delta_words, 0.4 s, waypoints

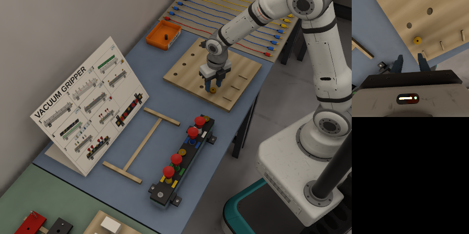R 144 1076 927, 0 100 0, 86 0 51, 40. Base. Camera 1177, 0 81 59, 100 0 0

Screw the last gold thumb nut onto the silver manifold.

R right 9 down 28 away 38 tipaway 1 ccw 26 B501500500
